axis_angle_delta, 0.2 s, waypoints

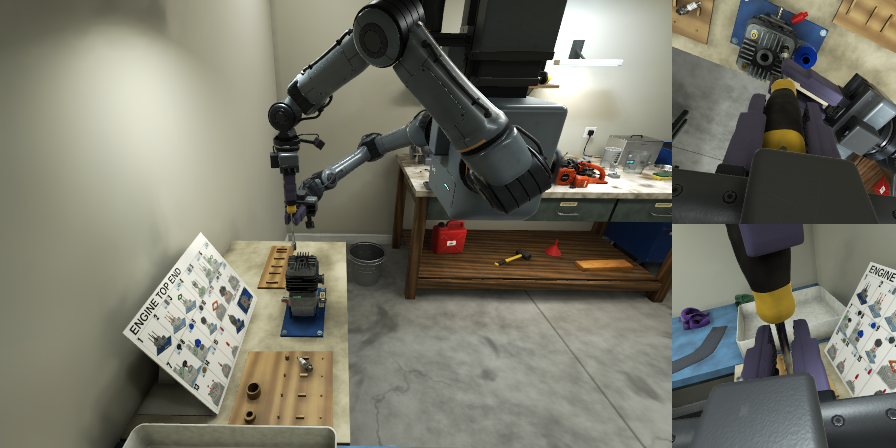R 489 -31 337, 18 98 0, 98 -18 0, 17. L 490 -29 419, 0 0 -100, 21 -98 0, 31. Base. Camera 354 832 772, 1 -89 -46, -100 -1 0

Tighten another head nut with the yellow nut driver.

right position: -0.3 0.3 0.2; rotation: 0.65 0.43 0.63 0.1
left position: -0.3 0.4 0.3; rotation: 0.00 0.00 1.00 21.4; gripper: 2.1
base: 0.0 0.0 0.0
